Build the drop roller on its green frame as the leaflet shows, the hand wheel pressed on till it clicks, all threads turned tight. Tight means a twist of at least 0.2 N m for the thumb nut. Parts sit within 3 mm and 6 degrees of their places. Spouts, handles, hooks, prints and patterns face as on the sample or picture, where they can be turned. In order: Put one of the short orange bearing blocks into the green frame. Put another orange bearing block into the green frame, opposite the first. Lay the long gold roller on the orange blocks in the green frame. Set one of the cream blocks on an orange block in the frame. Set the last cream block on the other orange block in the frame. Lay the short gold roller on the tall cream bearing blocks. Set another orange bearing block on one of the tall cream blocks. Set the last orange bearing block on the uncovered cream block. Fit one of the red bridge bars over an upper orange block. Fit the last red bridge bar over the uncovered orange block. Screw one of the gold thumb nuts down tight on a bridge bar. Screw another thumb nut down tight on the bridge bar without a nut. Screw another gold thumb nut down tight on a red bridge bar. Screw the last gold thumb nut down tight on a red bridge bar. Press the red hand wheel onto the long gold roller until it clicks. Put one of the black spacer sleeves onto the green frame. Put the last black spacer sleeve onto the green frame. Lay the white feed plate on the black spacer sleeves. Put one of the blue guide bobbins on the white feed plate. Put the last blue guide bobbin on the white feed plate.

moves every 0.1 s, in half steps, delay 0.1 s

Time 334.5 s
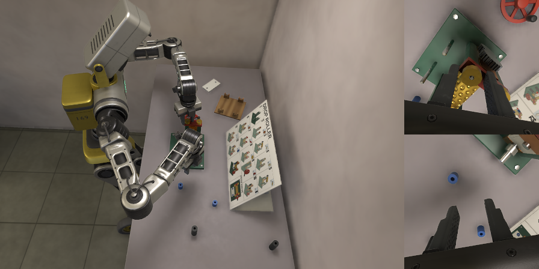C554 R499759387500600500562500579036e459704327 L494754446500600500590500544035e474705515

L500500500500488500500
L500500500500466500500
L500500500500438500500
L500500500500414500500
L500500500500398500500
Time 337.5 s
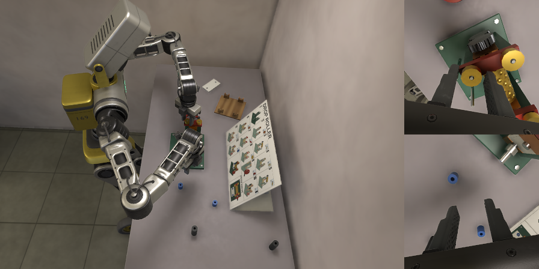C554 R499759387500600500562500579036e459704327 L494754446500600500583500445035e474697515

hold
hold
L500500500500500500500
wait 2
L500500500500520500500
L500500500500544500500
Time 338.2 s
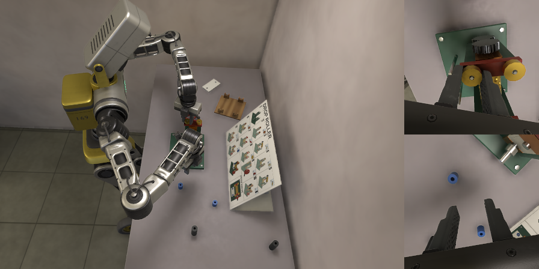C554 R499759387500600500562500579036e459704327 L494754446500600500592500460025e474697515

L500500500500570500500
L500500500500590500500
L500500500500600500500
L500500500500600500500
L500500500500600500500
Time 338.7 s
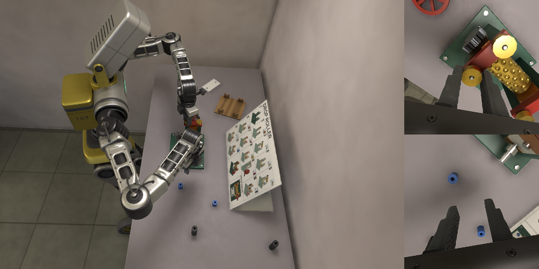C554 R499759387500600500562500579036e459704327 L494754446500600500540500408025e474698515

L500500500500600500500
L500500500500602500500
L500500500500602500500
L500500500500600500500
L500500500500600500500
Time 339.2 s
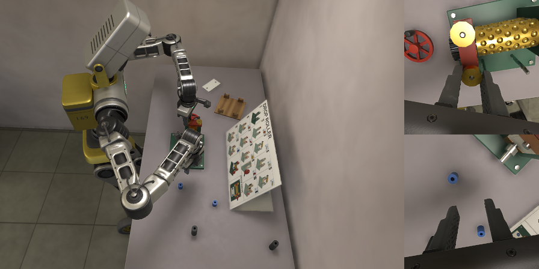C554 R499759387500600500562500579036e459704327 L494754446500600500450500413025e474700515

L500500500500600500500
L500500500500600500500
L500500500500602500500
L499500498500602500500
L499500498500600500500
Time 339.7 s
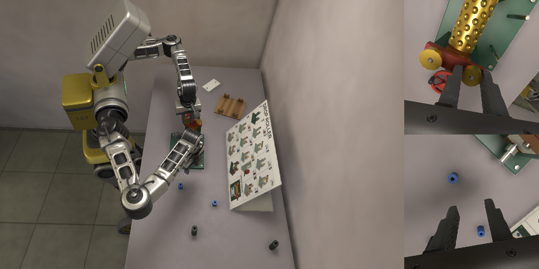C554 R499759387500600500562500579036e459704327 L494754446500600500401500488025e474702515

L499500498500596500500
L499500498500578500500
L499500498500556500500
L499500498500544500500
L499500498500542500500
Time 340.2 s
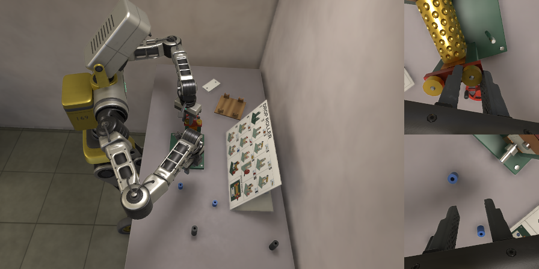C554 R499759387500600500562500579036e459704327 L494754446500600500417500556025e474703515

L499498498500542500500
L499498498500542500500
L499498498500542500500
L499498498500542500500
L499498498500542500500
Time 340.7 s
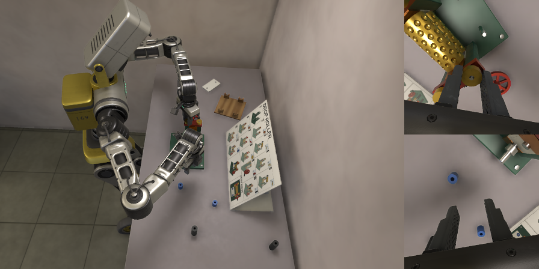C554 R499759387500600500562500579036e459704327 L494754446500600500445500583025e474703515

L499498498500542500500
L499498498500542500500
L499498498500542500500
L499498498500542500500
L499498498500542500500
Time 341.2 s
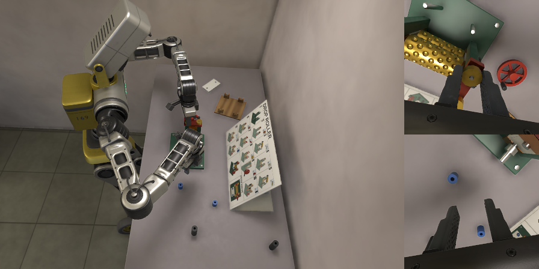C554 R499759387500600500562500579036e459704327 L494754446500600500480500598026e474704515

L500498500500532500500
L502500499500520500500
L502500499500514500500
L502500499500512500500
L500500500500512500500
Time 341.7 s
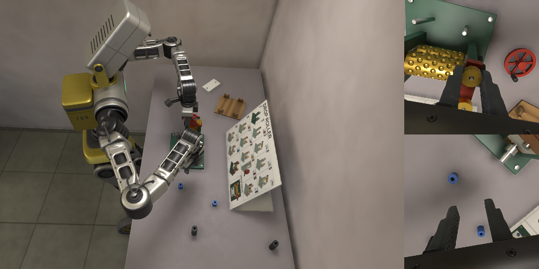C554 R499759387500600500562500579036e459704327 L494754446500600500504500600024e474704515

L500500500500516500500
L500500500500526500500
L500500500500536500500
L500500500500532500500
L500500500500522500500
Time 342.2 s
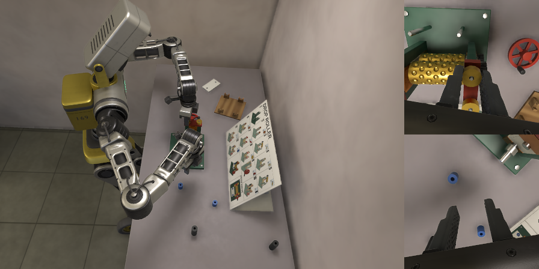C554 R499759387500600500562500579036e459704327 L494754446500600500525500597024e474704515

L500500500500494500500
hold
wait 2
L500500500500498500500
L500500500500502500500
L500500500500514500500
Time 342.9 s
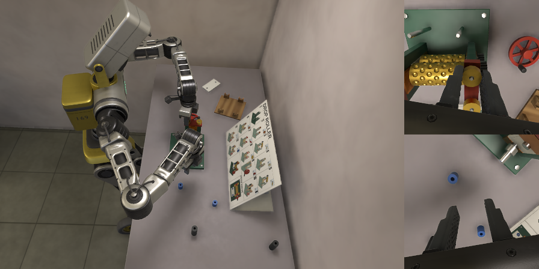C554 R499759387500600500562500579036e459704327 L494754446500600500525500597024e474704515

L500500500500524500500
L500500500500520500500
hold
hold
L500500500500504500512
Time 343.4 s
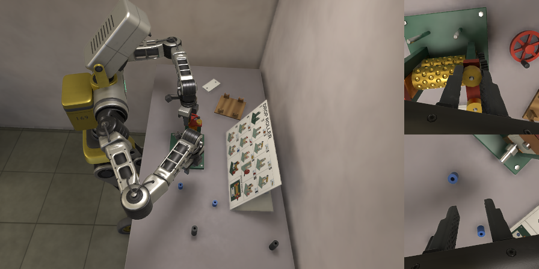C554 R499759387500600500562500579036e459704327 L494754446500600500535500594024e474704515

hold
hold
hold
hold
hold
R500490503500500500505 L500488500
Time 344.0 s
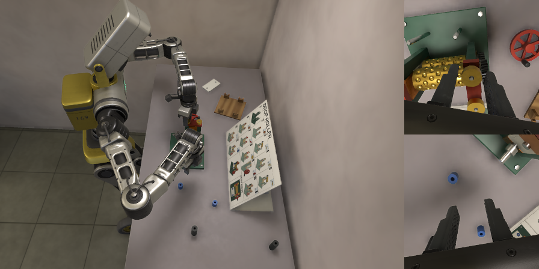C554 R499759387500600500562500579036e459704327 L494754446500600500536500593036e474704515

R501476507499498498509 L498476504
R497460525499496496500 L492464519500498500500
R495450548498496494505 L485460543500494500500
R492454573498494491500 L475470571500492500500
R491462592497492490500 L469484592500490500500
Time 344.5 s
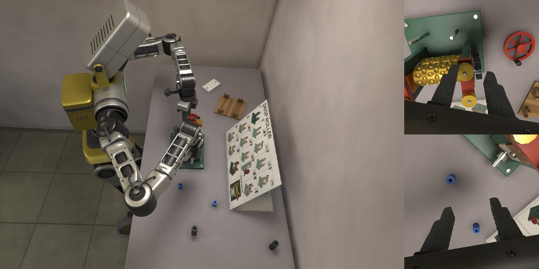C554 R498751392503600499560499580050e463701329 L492747450500600500534500594036e473701520

R490474603497490490500e579446573 L463496601501486502500
R490482606496490488500e579444585 L463500601501484502500
R490488603494490487500e572446596 L463504601500484500500
R490492606496488485500 L463506601500484500500
R491496607496488485500 L463508601500482503500
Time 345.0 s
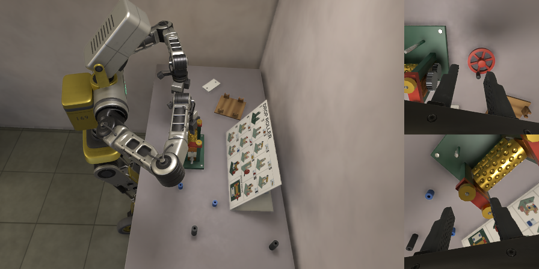C554 R496744419514599496553496585050e483687349 L483745476501600500522500597036e462702545

R490498606494488487500 L465508600500482503500
R491502604493488485500 L465508600501482502500
R491506604493488485500e523474631 L463508601501482502500
R491514604493488485500 L463510601500482500500
R493522603493488485500 L465512600500482500500
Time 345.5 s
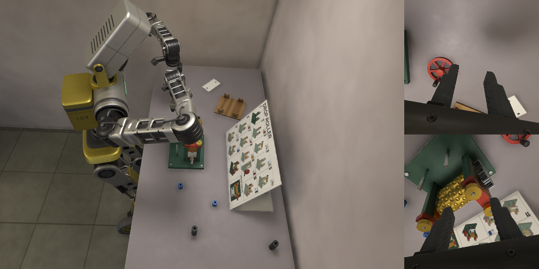C554 R493744448528596492542496590050e495678383 L474748504500600500506500600036e440705566

R492534599493488485500 L465514600500484500500
R495544593494488487500 L465518600501484502500
R498558584493490488500 L467520593503486500500
R501572571493490488500e482536596 L470524583503490500500
R504582553494492489500e485542577 L475526568500492500500
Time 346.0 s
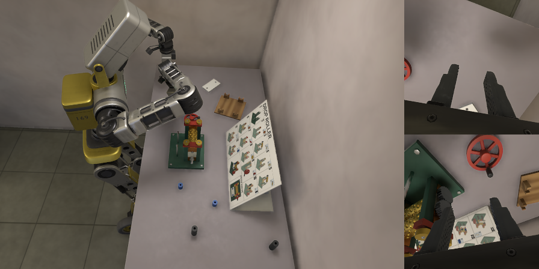C554 R492755473541591488533498594050e494682416 L465752530500600500491500600036e410708577

R508584535497492493500e488548558 L482528551500494500500
R508574519498494494500 L491524530
R506560508499496496500 L496518514500498500500
R504540502497498497500 L498508504500498500500
R503524500 L500504500
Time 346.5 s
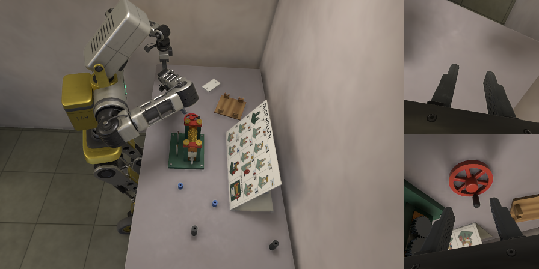C554 R493774482548587487527500596050e491693430 L461758542500600500486500599036e397709577

R502512499
hold
hold
hold
R506508501
R510518500500498500500
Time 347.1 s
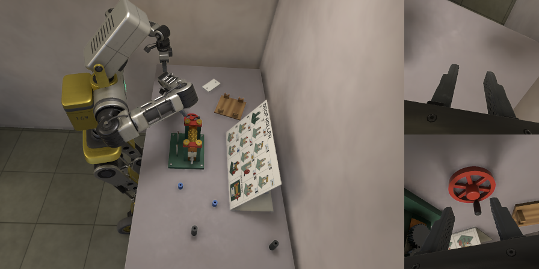C554 R494778482548587486527500596050e491695431 L461759542500600500486500599036e397709577

R516532497
R522542495500498500500e509534492
R523542497e511542488
R519534495e508534491 L500500500
R515524496
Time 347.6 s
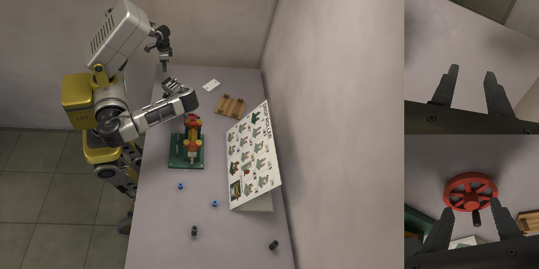C554 R498786482548587487525500597050e493702430 L461759542500600500486500599036e397709577

R509516498
R504508499
hold
hold
R500500500500500500460
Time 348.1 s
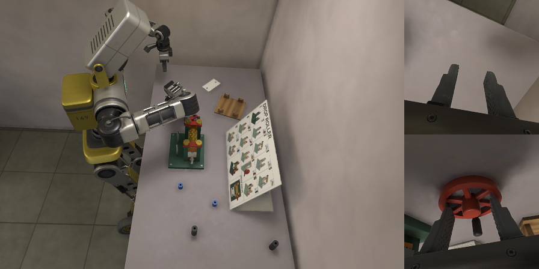C554 R500790481549587487525500597050e494706429 L461759542500600500486500599036e397709577

R500500500500500500460
R500500500500500500460
R500500500500500500477
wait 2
R500488500
R500472500
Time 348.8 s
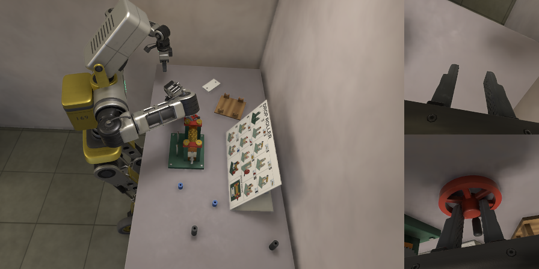C554 R500790481549587487525500597023e494706429 L461759542500600500486500599036e397709577

R500444500
R500420500
R500402500506504501500e504442473
R499394496514506502500e504432461
R500392487520510502500
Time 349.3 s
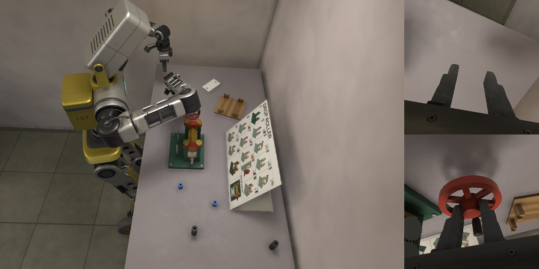C554 R500774481548587488526498596023e495696425 L461759542500600500486500599036e397709577

R500394477525514503500
R500400462529516505500
R500408446533516507500
R502422432535518508500e504472368
R503434421536520510500e494486359
